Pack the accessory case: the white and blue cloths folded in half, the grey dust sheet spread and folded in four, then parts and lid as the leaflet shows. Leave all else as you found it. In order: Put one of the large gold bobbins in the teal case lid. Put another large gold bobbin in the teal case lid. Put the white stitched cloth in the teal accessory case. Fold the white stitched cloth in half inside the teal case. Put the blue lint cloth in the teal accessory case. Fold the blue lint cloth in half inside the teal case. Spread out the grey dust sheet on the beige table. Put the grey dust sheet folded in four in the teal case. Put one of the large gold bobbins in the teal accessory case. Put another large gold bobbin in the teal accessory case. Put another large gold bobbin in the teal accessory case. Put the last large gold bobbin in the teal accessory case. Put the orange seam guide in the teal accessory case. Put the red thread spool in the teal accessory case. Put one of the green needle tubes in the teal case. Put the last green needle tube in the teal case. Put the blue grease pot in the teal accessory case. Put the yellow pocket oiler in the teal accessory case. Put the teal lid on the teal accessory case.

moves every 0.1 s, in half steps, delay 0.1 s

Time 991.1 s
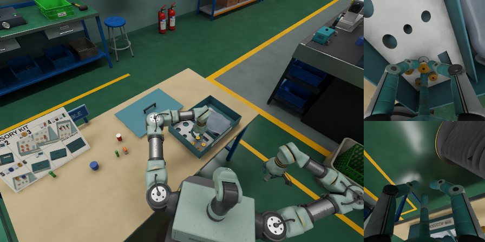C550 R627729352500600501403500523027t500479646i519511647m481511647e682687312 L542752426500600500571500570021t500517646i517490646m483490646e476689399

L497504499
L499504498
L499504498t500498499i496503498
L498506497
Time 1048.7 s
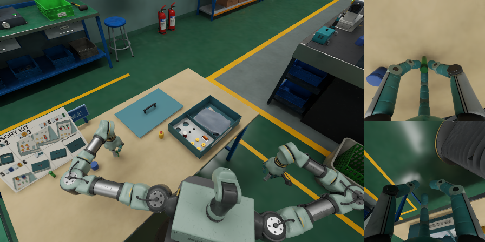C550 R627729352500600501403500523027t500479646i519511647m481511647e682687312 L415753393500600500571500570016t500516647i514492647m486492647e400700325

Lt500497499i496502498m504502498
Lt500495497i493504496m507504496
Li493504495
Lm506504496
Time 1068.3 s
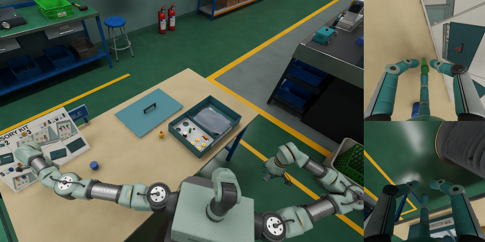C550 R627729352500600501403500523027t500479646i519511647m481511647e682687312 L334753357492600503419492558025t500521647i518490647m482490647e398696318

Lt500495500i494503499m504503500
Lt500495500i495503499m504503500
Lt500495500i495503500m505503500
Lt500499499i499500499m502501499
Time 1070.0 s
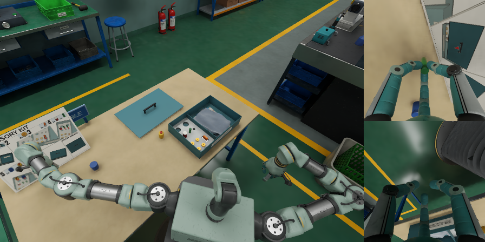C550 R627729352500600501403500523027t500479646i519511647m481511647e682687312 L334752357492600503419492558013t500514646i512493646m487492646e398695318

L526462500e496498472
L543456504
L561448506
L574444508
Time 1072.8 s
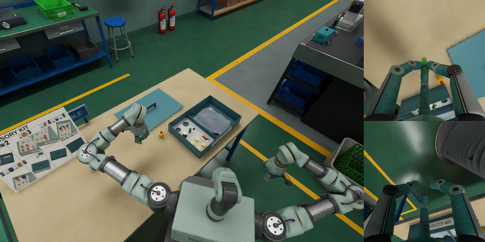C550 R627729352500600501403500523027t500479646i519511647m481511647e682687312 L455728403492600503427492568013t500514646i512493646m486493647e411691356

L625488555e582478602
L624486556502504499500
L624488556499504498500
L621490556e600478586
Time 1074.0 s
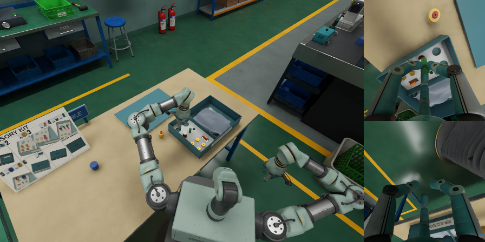C550 R627729352500600501403500523027t500479646i519511647m481511647e682687312 L513725433493600503430493571013t500514646i512493646m486493647e459682394

L585508555
L577520550t500497499m506503497
L563536543
L550546534
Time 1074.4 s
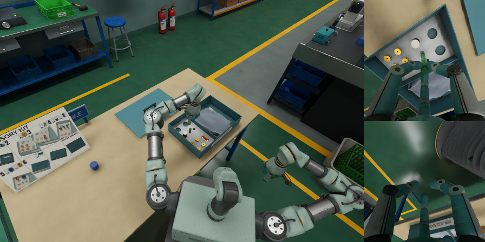C550 R627729352500600501403500523027t500479646i519511647m481511647e682687312 L528727443493600503430493571013t500515646i512493646m486493647e477682399

L534550523
L523548514
L512544507
L504540502
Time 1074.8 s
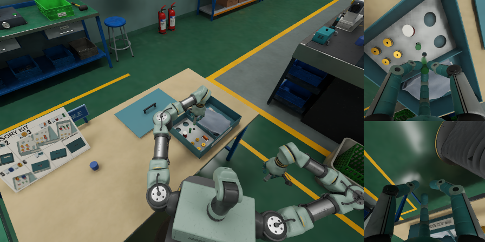C550 R627729352500600501403500523027t500479646i519511647m481511647e682687312 L536735448493600503430493571013t500515646i512493646m487493647e487686400

L499536498
L498530497
L498520497
hold
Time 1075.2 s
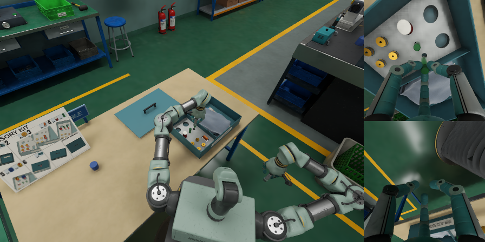C550 R627729352500600501403500523027t500479646i519511647m481511647e682687312 L537742448493600503430493571013t500515646i512493646m487493647e487691400

L497502499
hold
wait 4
L495498496
L493498497
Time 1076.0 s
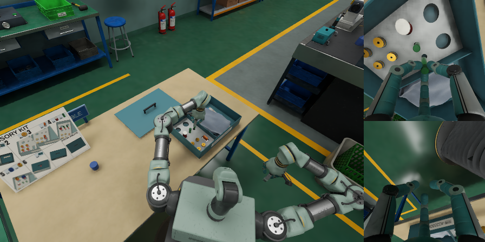C550 R627729352500600501403500523027t500479646i519511647m481511647e682687312 L537743448493600503430493571013t500515646i512493646m487493647e487692401

hold
hold
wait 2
L499502498
L497506499
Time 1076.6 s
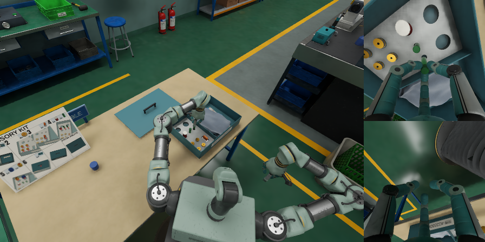C550 R627729352500600501403500523027t500479646i519511647m481511647e682687312 L536743448493600503430493571013t500515646i512493646m487493647e486692401

L497510499
L497510499
L497510499
L497510499
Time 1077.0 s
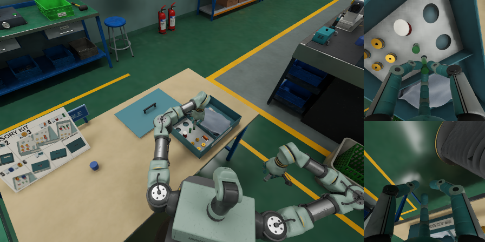C550 R627729352500600501403500523027t500479646i519511647m481511647e682687312 L536745448493600503430493571013t500515646i512493646m487493647e487693401

L497508499
L497506499
L496506498
L498506497
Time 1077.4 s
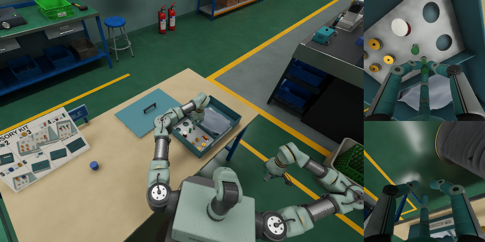C550 R627729352500600501403500523027t500479646i519511647m481511647e682687312 L536747449493600503430493571013t500515646i512493646m487493647e487694401

L498506497
hold
L499502498
hold
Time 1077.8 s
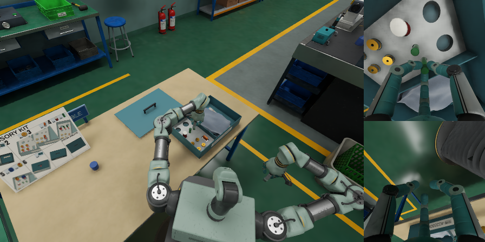C550 R627729352500600501403500523027t500479646i519511647m481511647e682687312 L536748449493600503430493571013t500515646i512493646m487493647e486695401

hold
L496498498
hold
hold
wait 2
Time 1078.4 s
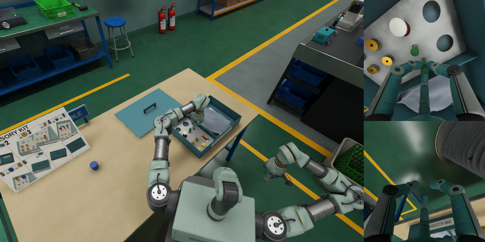C550 R627729352500600501403500523027t500479646i519511647m481511647e682687312 L536749449493600503430493571013t500515646i512493646m487493647e486695401

L499500498
L499502498i496503498m506503497
L499506498
L498506497
L496508498
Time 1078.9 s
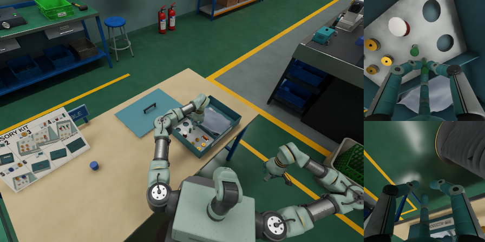C550 R627729352500600501403500523027t500479646i519511647m481511647e682687312 L536749449493600503430493571013t500515646i512494646m487493646e487696401

L496508498
L496508498
L498506497
L499506498
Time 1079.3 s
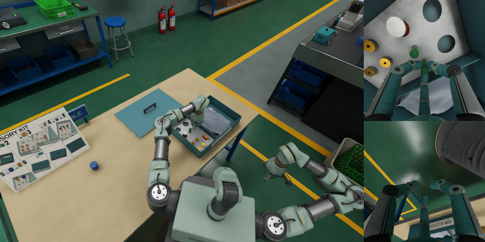C550 R627729352500600501403500523027t500479646i519511647m481511647e682687312 L536751449493600503430493571013t500515646i512494646m487493646e486697401

L499504498
L499504498
hold
hold
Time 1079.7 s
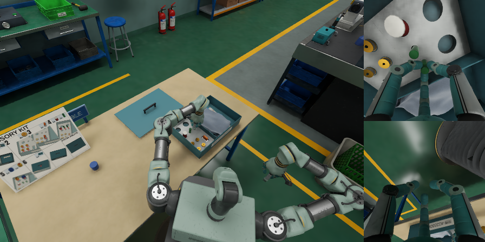C550 R627729352500600501403500523027t500479646i519511647m481511647e682687312 L536752449493600503430493571013t500515646i512494646m487493646e486698401

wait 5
Lt500498499i497501499m503502499
Lt500499500i499500500m501500500
Lt500502500i501499500m499499500
Lt500503500i503499500m498499500
Lt500503500i503498500m497499500
Li502499500
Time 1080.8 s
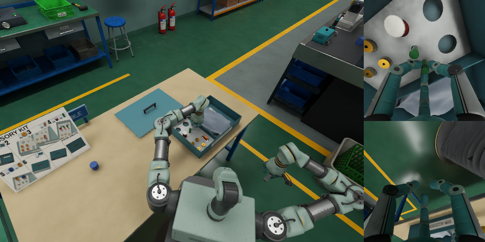C550 R627729352500600501403500523027t500479646i519511647m481511647e682687312 L536752449493600503430493571017t500517647i514493646m485492647e487698401

Li502498500m499499500
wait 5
L497494499
L498490497
L498482497
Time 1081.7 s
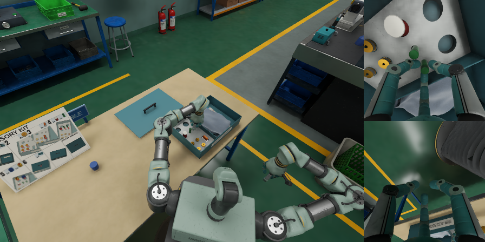C550 R627729352500600501403500523027t500479646i519511647m481511647e682687312 L536752449493600503430493571021t500519647i516491646m484491647e486698401

L498474497
L497468499
L497466499
L498470497
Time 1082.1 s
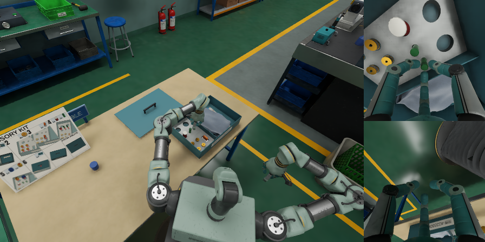C550 R627729352500600501403500523027t500479646i519511647m481511647e682687312 L536748449493600504430493571021t500519647i516491646m484491647e486696401

L498474497
L498482497
hold
hold
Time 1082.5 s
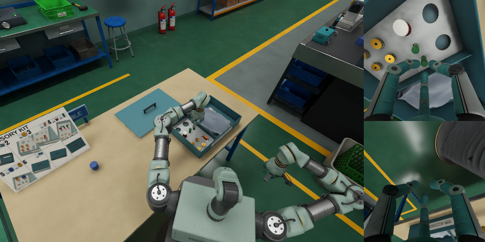C550 R627729352500600501403500523027t500479646i519511647m481511647e682687312 L536745449493600504430493571021t500519647i516491646m484491647e487693401

hold
L496496498
L495492496
L488484493500496496500
L482472487498490494500t500504500i503498500m496498500
L467460478496484490500t500512500i510493500m489494500e459498495
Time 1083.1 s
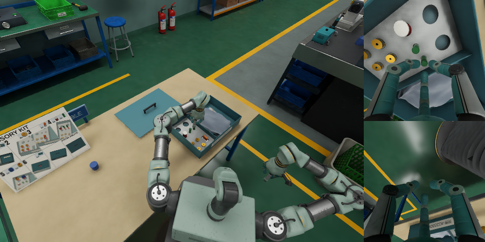C550 R627729352500600501403500523027t500479646i519511647m481511647e682687312 L536744448493600503430493571021t500519647i516491646m484491647e486692400

L453452468496480490500t500518500i516490500m484491500
L435454454496478490500
L421460443497476492500
L409470432498476497500
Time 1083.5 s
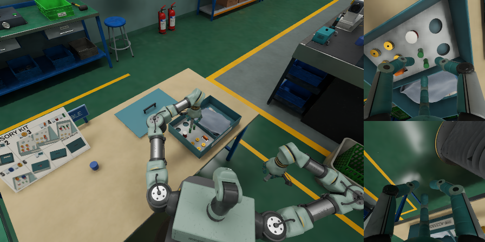C550 R627729352500600501403500523027t500479646i519511647m481511647e682687312 L529737444498600501423498564053t500535647i530483647m470483647e476691399

L401478426499474498500t500501500
L397482421497474499500
L395482420497474499500
L394486423497476499500
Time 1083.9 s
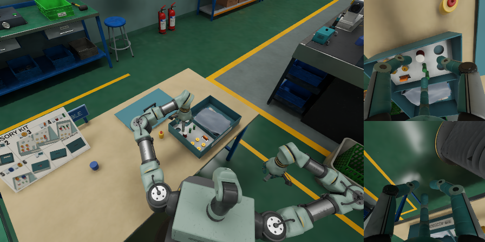C550 R627729352500600501403500523027t500479646i519511647m481511647e682687312 L513733433500600501414500552059t500538647i533481647m467481647e456691394

L389488426498476501500
L387494430500474500500
L380500432500474500500
L378504435500474500500
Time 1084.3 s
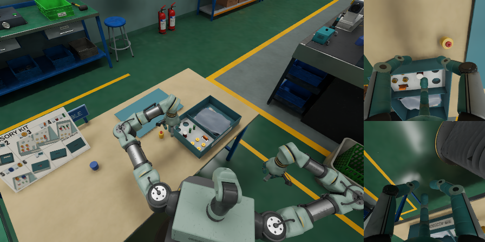C550 R627729352500600501403500523027t500479646i519511647m481511647e682687312 L495731421500600501408500539060t500538647i533481647m467481647e438692384

L376508436500474500500
L376508439500474500500
L376508439500474500500
L375508438500474500500
